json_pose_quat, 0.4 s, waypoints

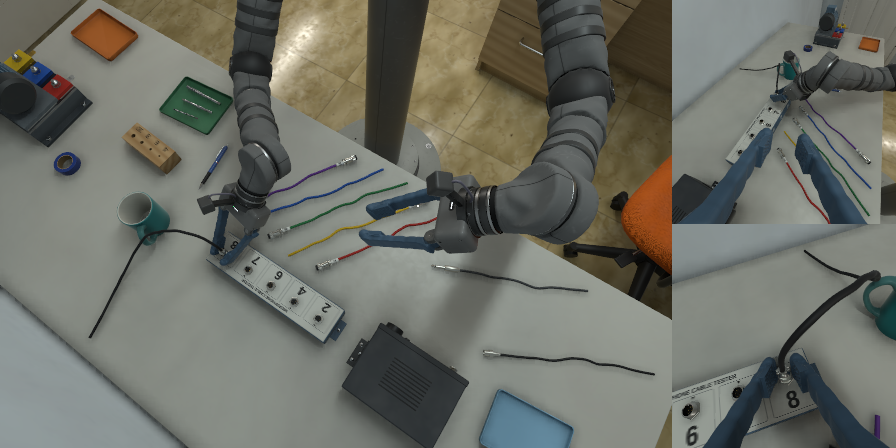R 686 -285 62, 57 -40 -72, -57 -82 0, 17. L 651 30 293, 2 -80 -60, -99 8 -14, 30. Camera 869 40 897, -32 -11 -94, -18 98 -5
{"right": {"position": [0.686, -0.285, 0.062], "rotation": [0.113, 0.884, -0.277, 0.358], "gripper": 0.017}, "left": {"position": [0.651, 0.030, 0.293], "rotation": [0.286, 0.582, -0.678, 0.346], "gripper": 0.030}}

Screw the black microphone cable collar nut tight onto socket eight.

{"right": {"position": [0.685, -0.286, 0.063], "rotation": [0.245, 0.706, -0.597, 0.291], "gripper": 0.011}, "left": {"position": [0.652, 0.029, 0.292]}}
